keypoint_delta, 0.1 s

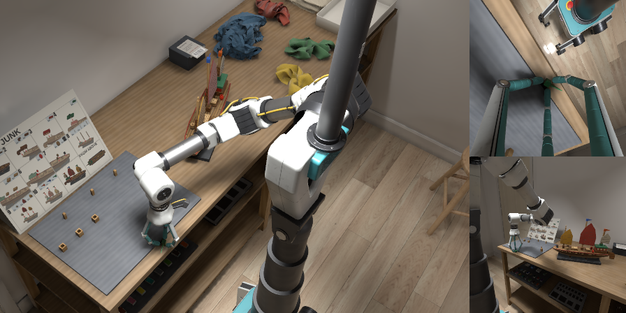R -163 1505 922, 0 100 -1, -14 -1 -99, 23, tips 0 -18 199, 16 9 199, -16 8 199. Base. Camera 1524, 3 76 65, 100 -5 0

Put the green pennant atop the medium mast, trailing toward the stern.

R500503500500499505499499496t500500500i500500500m500500500
